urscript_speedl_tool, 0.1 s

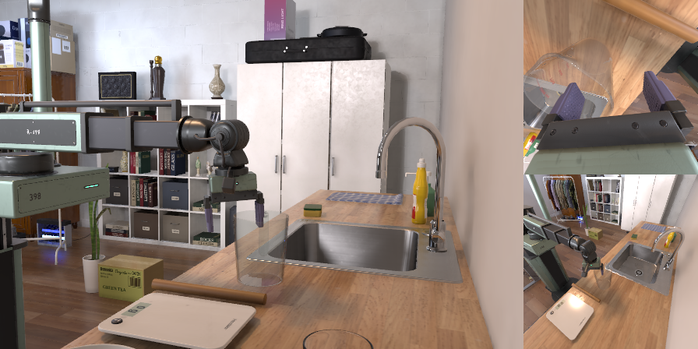R -54 210 977, 6 100 1, -98 7 -18, 94. Base. Camera 1252, 0 11 99, 100 -1 0

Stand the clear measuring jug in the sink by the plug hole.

speedl(in_tool([0.000, 0.000, 0.009, 0.03, 0.00, 0.00]), a=5)
rq_move(0)
set_base([0.000, 0.000, 0.00])
